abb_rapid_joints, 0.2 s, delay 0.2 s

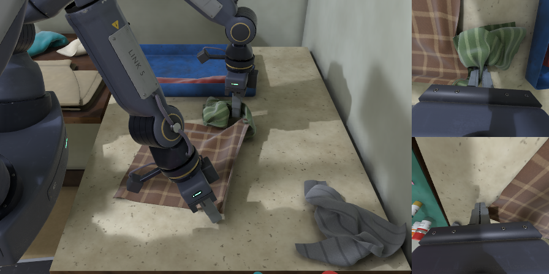R joints -38 51 -39 120 -34 -4 36, 476 -160 26, 42 -4 -91, -16 98 -12, 1. L joints -6 56 -6 74 -19 52 -5, 579 179 34, 0 0 -100, 34 94 0, 7. Torso joints 489. Base. Camera 398 -712 611, 9 80 -59, 99 -11 0
T_ROB_R: MoveAbsJ [-38.4,50.5,-39.2,119.9,-34.3,-4.0,35.5], vmax, fine, tool0;
T_ROB_R: g_MoveTo 1.1;
T_ROB_L: MoveAbsJ [-5.7,55.8,-6.0,74.4,-19.1,52.5,-5.2], vmax, fine, tool0;
T_ROB_L: g_MoveTo 7.4;
Set_torso [489.5];
Set_base [0.0,0.0,0.0];

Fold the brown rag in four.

T_ROB_R: MoveAbsJ [-40.4,52.0,-42.3,121.0,-33.2,-5.5,36.2], vmax, fine, tool0;
T_ROB_R: g_MoveTo 0.0;
T_ROB_L: MoveAbsJ [-5.8,55.7,-7.1,74.4,-19.9,52.1,-4.1], vmax, fine, tool0;
T_ROB_L: g_MoveTo 0.0;
